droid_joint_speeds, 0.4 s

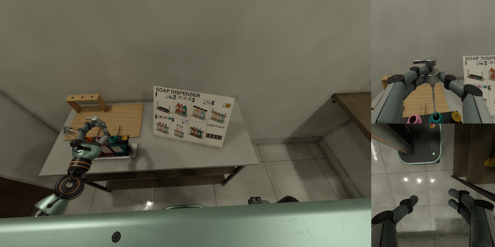R joints -58 31 134 17 -73 22, 129 -303 853, 0 0 -100, 100 0 0, 59, tips 0 -39 145, 12 38 146, -12 38 146. L joints -41 45 126 -84 -24 -158, 459 334 1096, 100 -6 -1, -6 -99 -12, 19, tips 0 18 145, 12 -15 146, -12 -22 146. Torso joints 830. Base. Camera 121 -3 1580, 56 -3 -83, -5 -100 0

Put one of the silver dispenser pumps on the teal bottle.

[0.00, 0.00, 0.00, 0.00, 0.00, 0.00, 0.52, 0.000, 0.000, 0.000, 0.000, 0.000, 0.000, 0.000, 0.000, 0.000, 0.02, -0.07, -0.05, -0.13, 0.05, 0.08, 0.96, 0.000, 0.000, 0.000, 0.000, 0.000, 0.000, 0.000, 0.000, 0.000, 0.000, 0.000, 0.000, 0.000]
